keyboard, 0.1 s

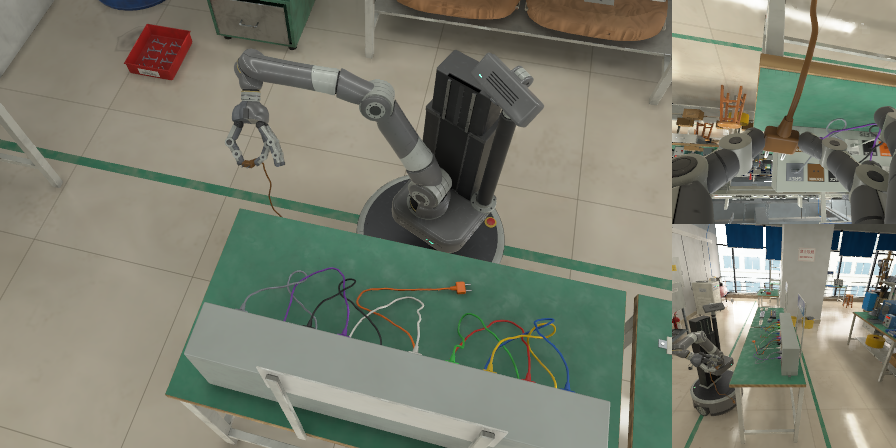R -344 1547 1108, -7 62 -78, 100 -1 -9, 31, tips 0 -30 176, 30 94 177, 0 24 178, -30 93 177. Base. Camera 2471, -4 87 49, 100 5 0

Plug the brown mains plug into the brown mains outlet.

> r8 x15 thumb 0 1 0 index 0 1 0 middle 0 -1 -1
